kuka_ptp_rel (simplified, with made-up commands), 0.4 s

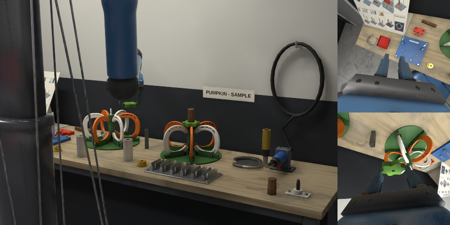R joints -20 -2 108 6 -74 -11, 506 -33 196, 47 28 -83, -52 85 -1, 61. L joints 35 -11 142 0 -96 143, 372 418 319, 46 32 -83, 4 -94 -34, 28. Torso joints 845. Base. Camera -1178 -846 544, 91 35 -21, 36 -93 -1

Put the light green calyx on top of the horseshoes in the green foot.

R: PTP_REL {A1 -6.37, A2 7.73, A3 -9.55, A4 -2.60, A5 3.38, A6 -0.08}
R: GRIP(51.1)
L: PTP_REL {A1 0.41, A2 0.22, A3 -0.37, A4 0.30, A5 0.06, A6 -0.26}
